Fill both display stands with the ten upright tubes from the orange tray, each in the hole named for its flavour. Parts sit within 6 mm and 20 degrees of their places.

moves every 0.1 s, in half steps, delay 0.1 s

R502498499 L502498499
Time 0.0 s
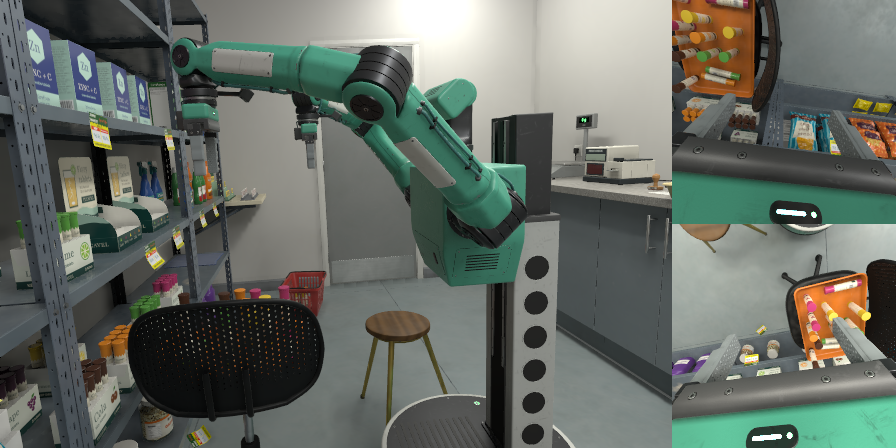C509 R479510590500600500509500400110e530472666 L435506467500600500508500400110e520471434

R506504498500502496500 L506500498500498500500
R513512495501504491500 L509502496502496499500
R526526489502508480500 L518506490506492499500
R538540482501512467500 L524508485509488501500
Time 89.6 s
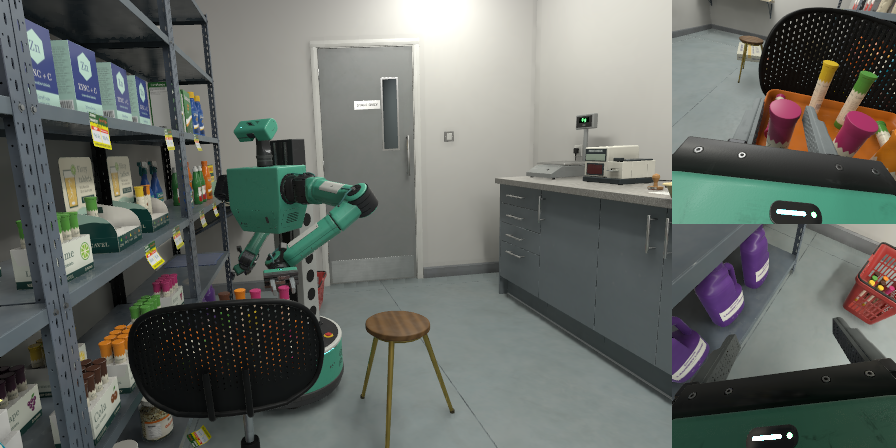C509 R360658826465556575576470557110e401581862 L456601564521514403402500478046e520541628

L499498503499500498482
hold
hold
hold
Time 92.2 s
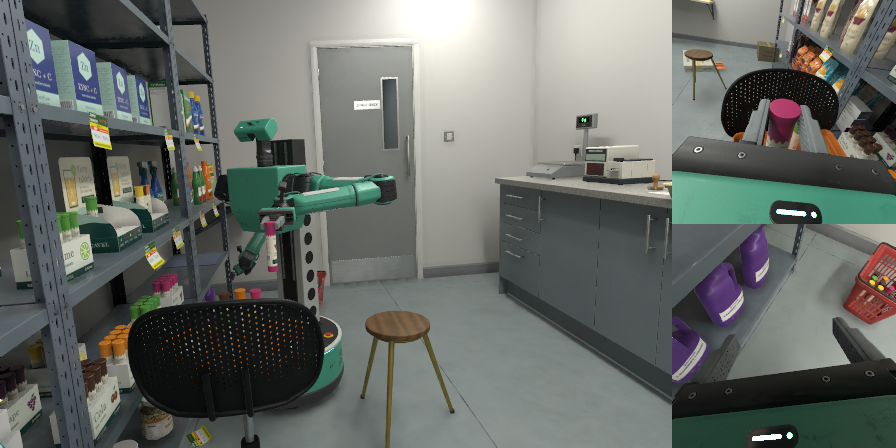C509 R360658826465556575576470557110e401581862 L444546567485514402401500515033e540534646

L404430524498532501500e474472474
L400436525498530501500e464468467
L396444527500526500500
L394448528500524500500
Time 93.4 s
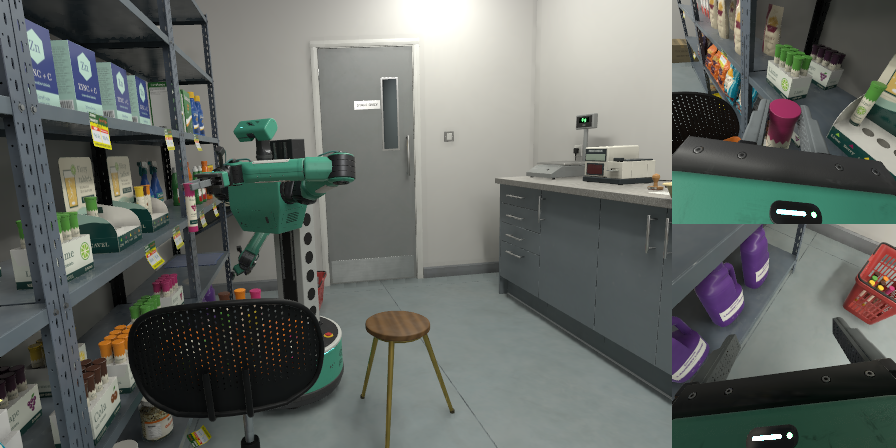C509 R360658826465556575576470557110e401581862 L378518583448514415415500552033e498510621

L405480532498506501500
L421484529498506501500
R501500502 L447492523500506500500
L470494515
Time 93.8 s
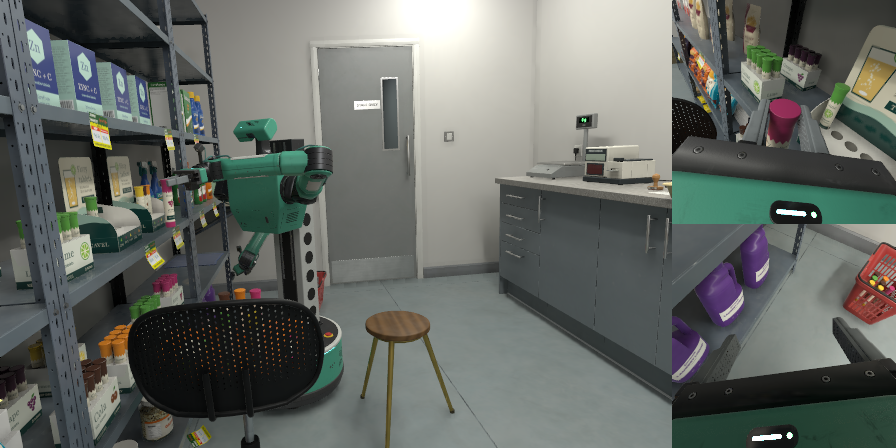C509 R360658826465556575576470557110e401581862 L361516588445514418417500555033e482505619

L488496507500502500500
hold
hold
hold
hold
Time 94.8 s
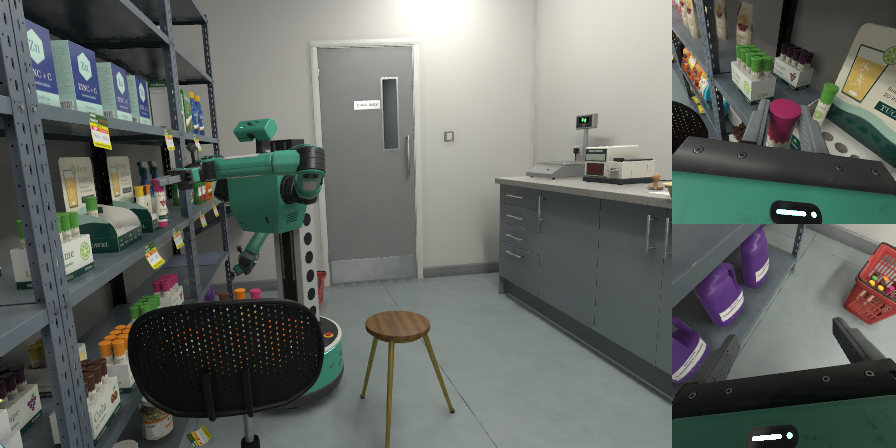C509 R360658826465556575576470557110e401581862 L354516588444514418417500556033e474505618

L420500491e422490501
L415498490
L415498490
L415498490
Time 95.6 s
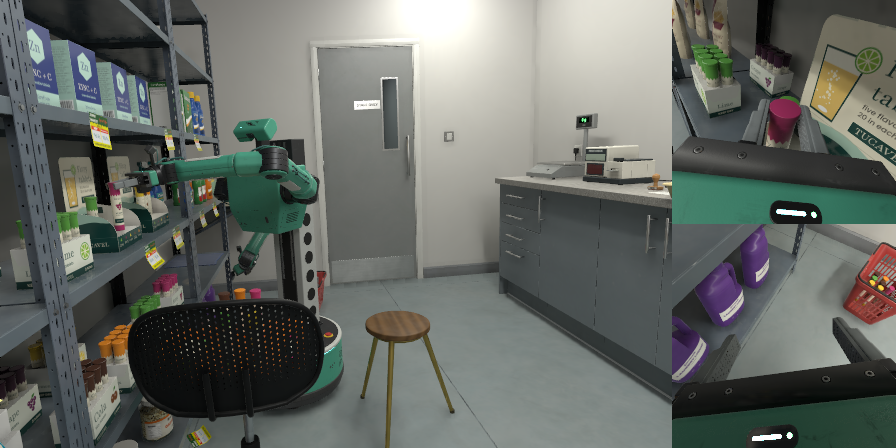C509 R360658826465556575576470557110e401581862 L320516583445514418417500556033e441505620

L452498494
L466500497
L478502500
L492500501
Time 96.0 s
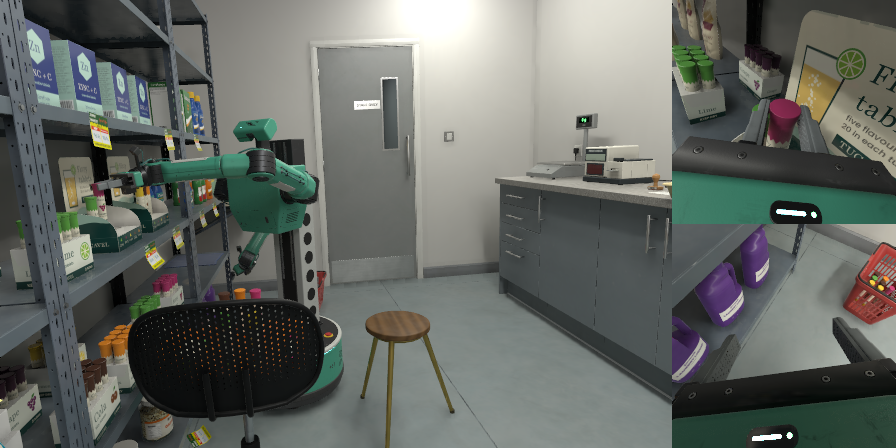C509 R360658826465556575576470557110e401581862 L311516581445514418417500556033e433506623

hold
L503498501
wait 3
L503498501
L504498500
hold
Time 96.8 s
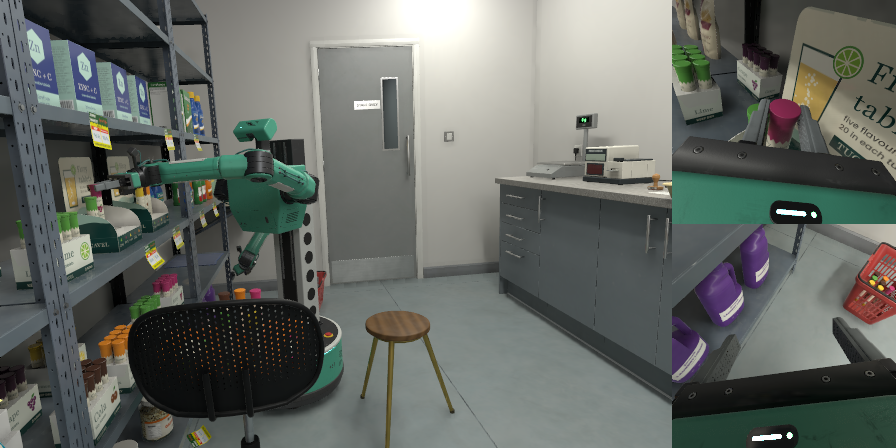C509 R360658826465556575576470557110e401581862 L310517581445514418417500556033e433506622

hold
hold
L501500502
L501504502
L501506502
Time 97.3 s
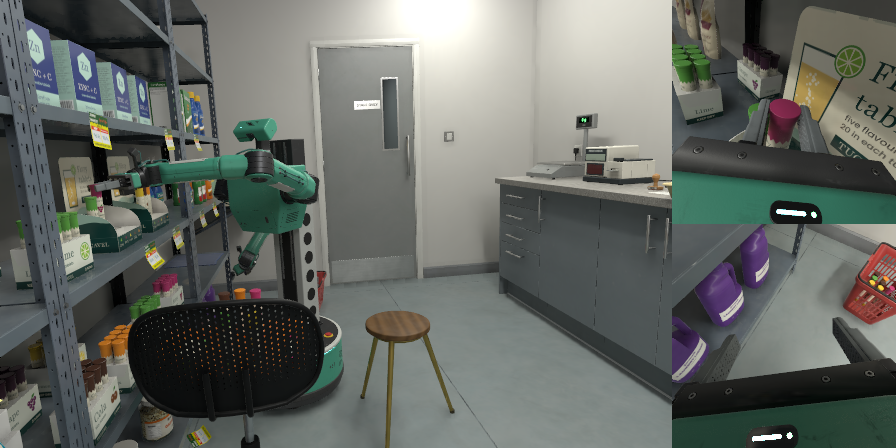C509 R360658826465556575576470557110e401581862 L310517581445514418417500556033e433506622

L501508502
L501508502
L501508502
L503506501
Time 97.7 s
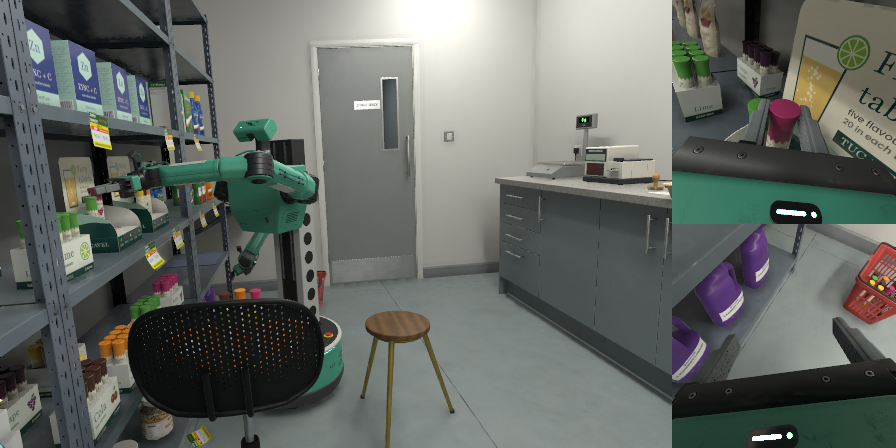C509 R360658826465556575576470557110e401581862 L310520581445514418417500556033e433508622

L503506501
L503508501
L501508502
L501508502
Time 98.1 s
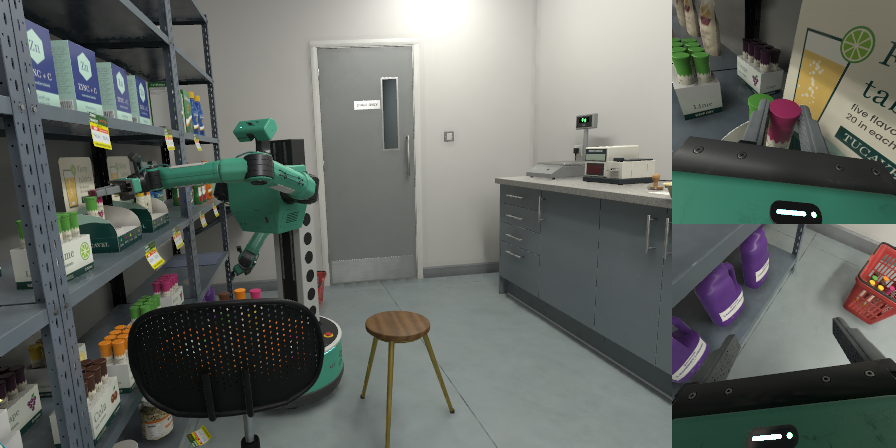C509 R360658826465556575576470557110e401581862 L310522581445513418417500556033e433509622

L501508502
L503508501
L503508501
L503506501
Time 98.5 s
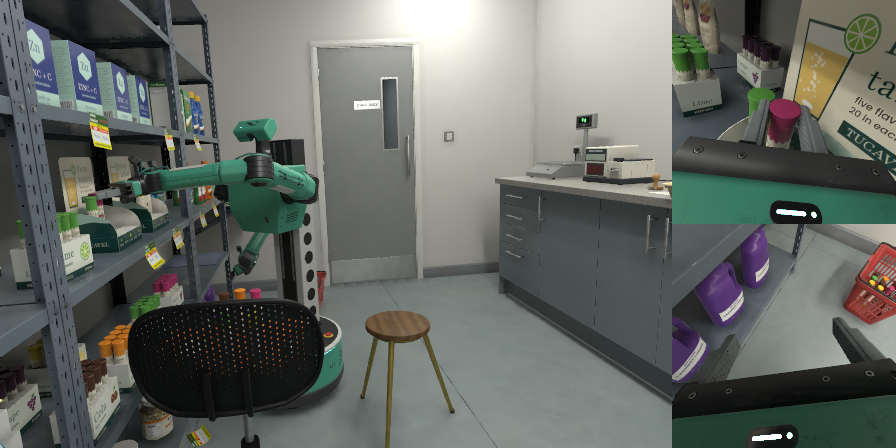C509 R360658826465556575576470557110e401581862 L310524581445514418417500556033e433510621

L501506502
L501504502
hold
hold
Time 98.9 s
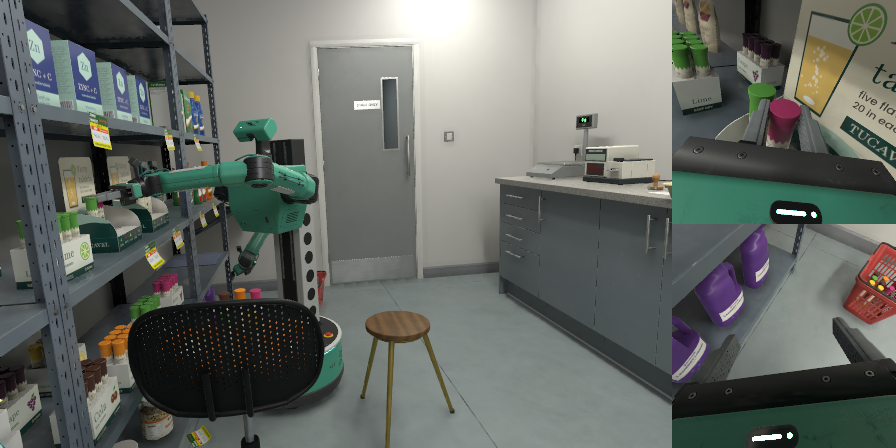C509 R360658826465556575576470557110e401581862 L310525581445513418417500556033e433511621

hold
L503498501500500500513
hold
hold
hold
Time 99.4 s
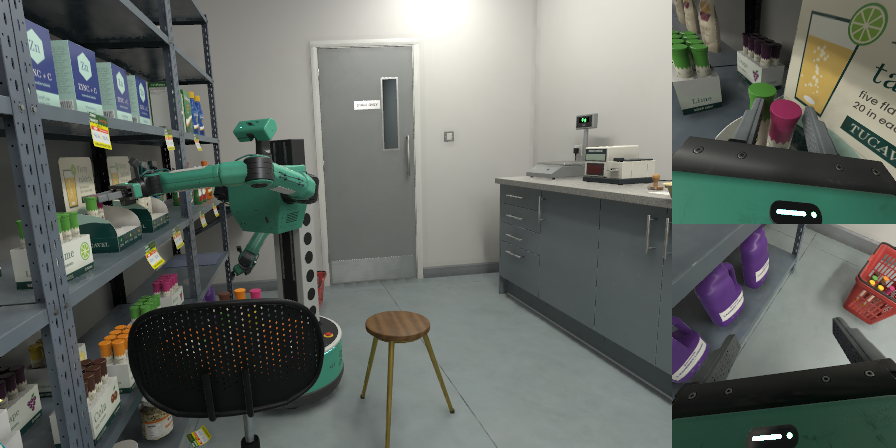C509 R360658826465556575576470557110e401581862 L310525581445514418417500556046e433511621

L505496507
L508492514e505486502
L518484521e513482501
L531478526
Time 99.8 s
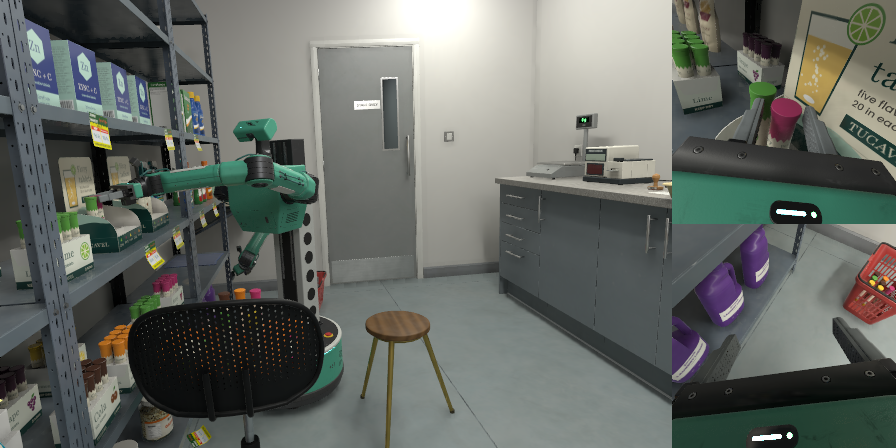C509 R360658826465556575576470557110e401581862 L311525583444514418417500556046e434508621

L550476524
L566476517
L582482513
L592488511
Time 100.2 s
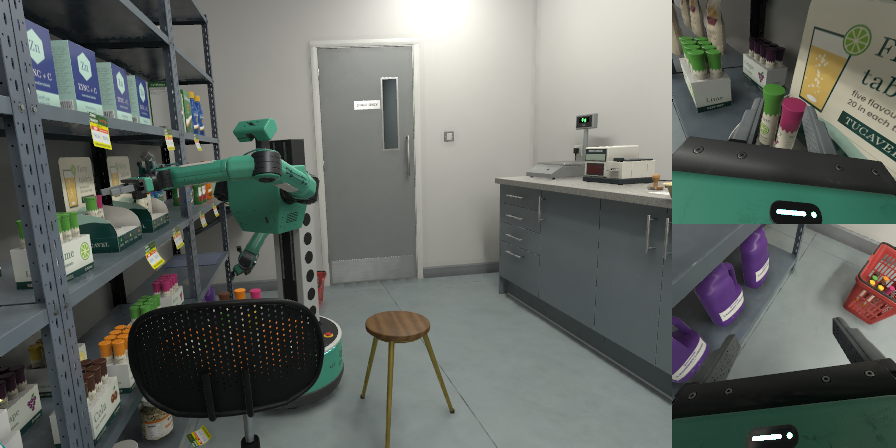C509 R360658826465556575576470557110e401581862 L322520587445513418417500556046e446506619

L600494510502498499500
L603500506
L605508496501496497500e596500496
L607514485501494497500e595506499
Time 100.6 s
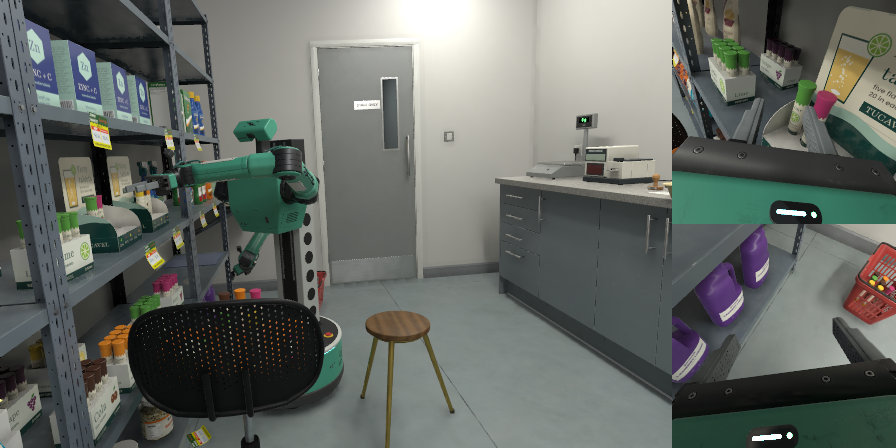C509 R360658826465556575576470557110e401581862 L346520588446514417416501555046e466505617

L607520476502490499500e594514501
L609528469504488498500e593522504
L604530462504488498500e588524508
L601532457504486498500e583526510
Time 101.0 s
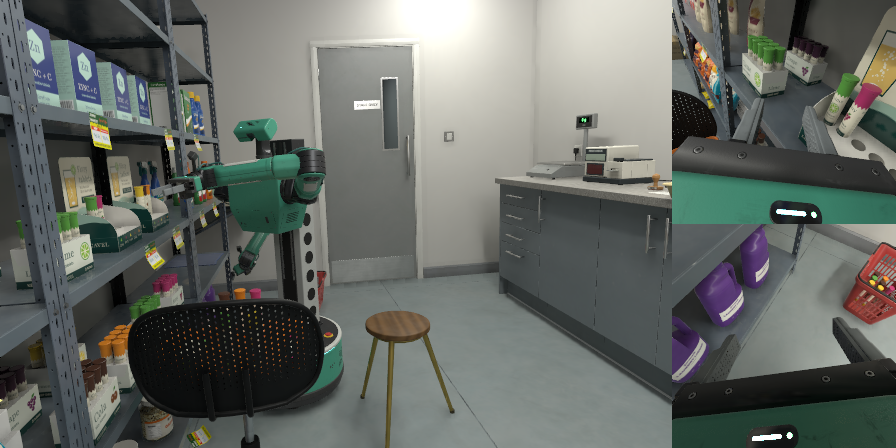C509 R360658826465556575576470557110e401581862 L365525583451516414413500550046e485509618

L598538454504486498500e577528513
L594540451505484496500
L593542447505484496500
L589544444504484498500
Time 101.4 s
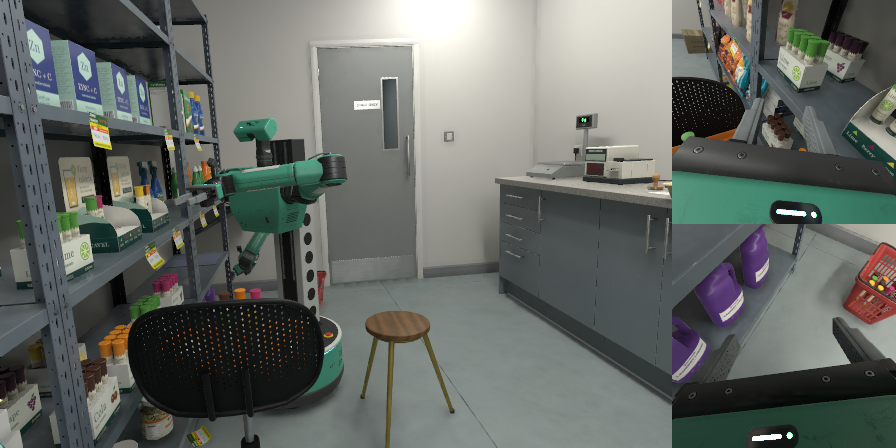C509 R360658826465556575576470557110e401581862 L385533573461520410408501540046e500515621

L587546443504486498500
L584548442504486498500
L581550441504488498500e550526520
L579554440502490499500e544520521
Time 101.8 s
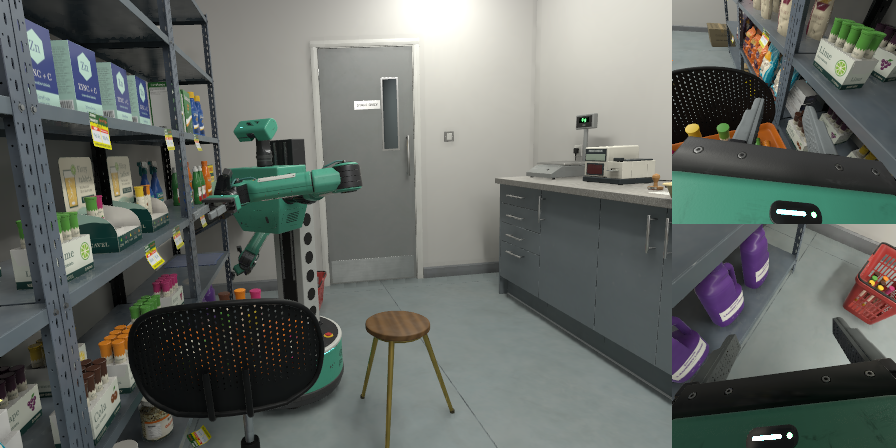C509 R360658826465556575576470557110e401581862 L403543561470523407405501531046e512522625

L576554439502492499500
L574556438502492499500
L571558437502494499500
L567562439502496499500
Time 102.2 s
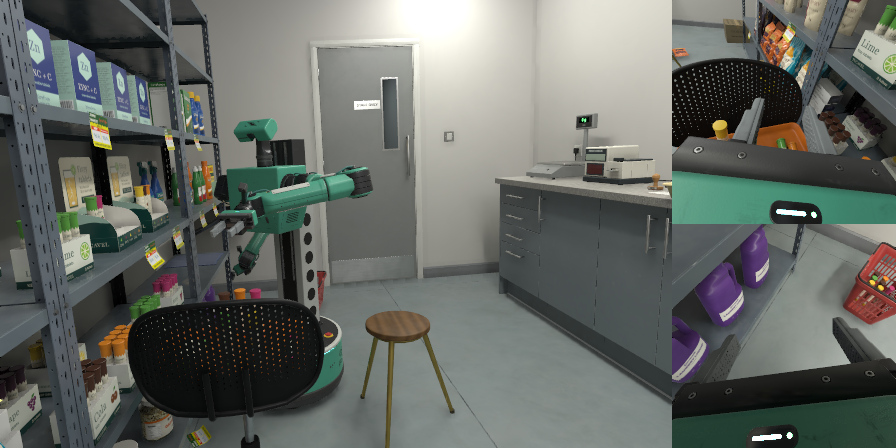C509 R360658826465556575576470557110e401581862 L419556548476524406403501525046e519527629

L565564439500496500500
L561566439500496500500
L557570439
L553574440502498499500e497516497
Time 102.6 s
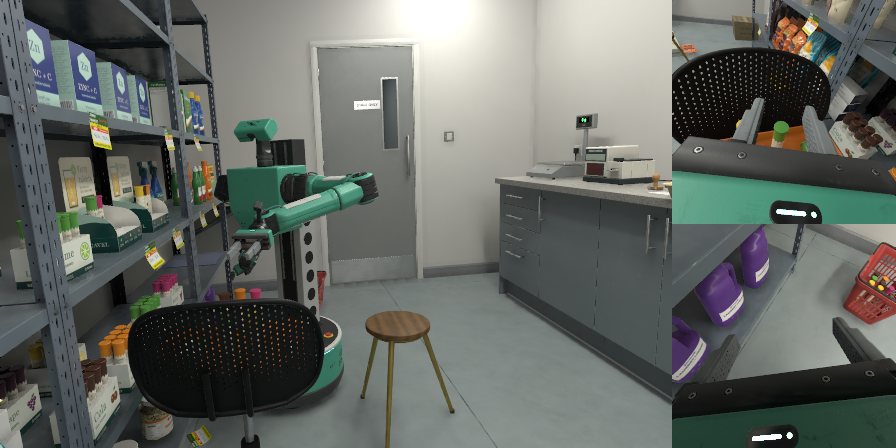C509 R360658826465556575576470557110e401581862 L433570534478525406403500523046e522533630

L547574447502496499500e487514490
L537568454500496500500
L525554467500496500500
L516536480
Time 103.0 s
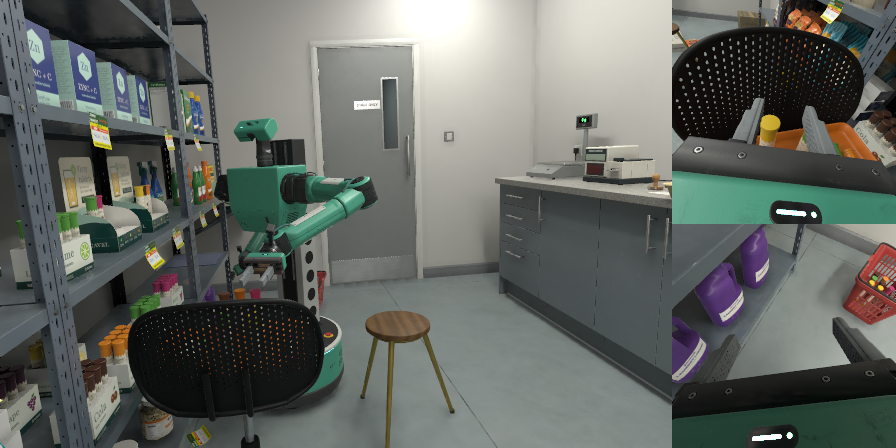C509 R360658826465556575576470557110e401581862 L442585523480526405402501521046e519536628

L507516491
hold
L501498502
hold
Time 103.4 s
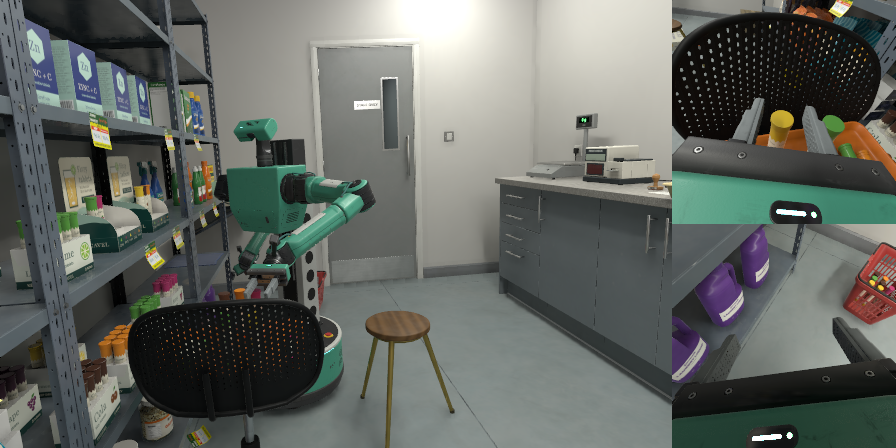C509 R360658826465556575576470557110e401581862 L443589521481526405402501520046e518537627

hold
hold
L499496503
L497496503
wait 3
L498504496
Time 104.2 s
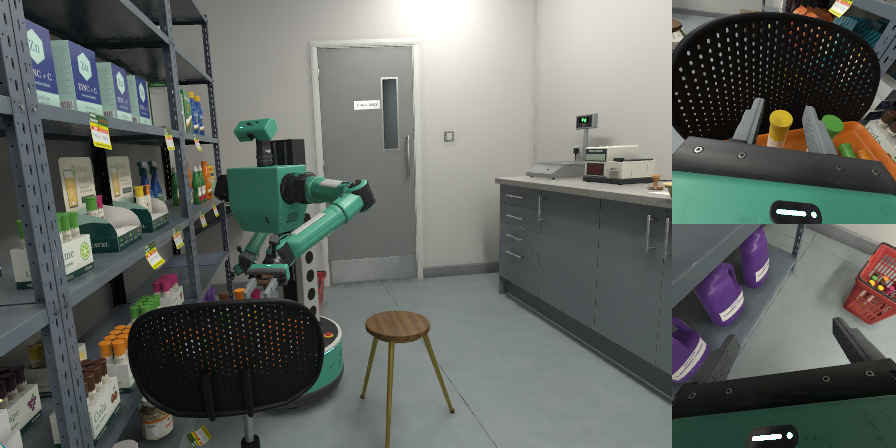C509 R360658826465556575576470557110e401581862 L443589521481526405402501520046e518537627

L496516491
L493532483
L491540478
L492540477
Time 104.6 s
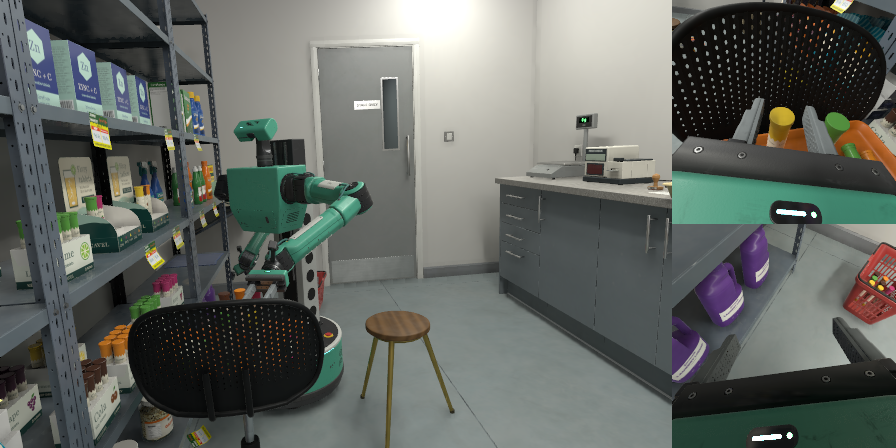C509 R360658826465556575576470557110e401581862 L442595517481526405402501520046e514540625

L494532481
L497520488
L498510494
hold
